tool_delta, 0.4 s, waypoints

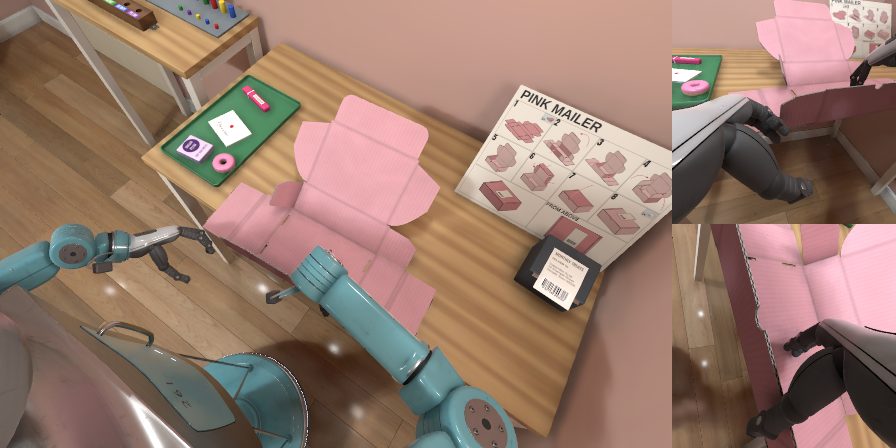R -5 719 210, 13 95 -29, -2 30 95, 96, tips 17 -8 123, 21 105 125, 4 107 125. L -290 719 264, 61 71 -36, -51 1 -86, 63, tips 15 -8 124, 22 -86 125, 4 -86 125. Base. Camera 1553, 2 89 45, 100 -2 0

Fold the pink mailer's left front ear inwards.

R500502507503501499500t499501500i500501499m501513497 L519443531499500500501t500500500i499501500m500500500 B500500500
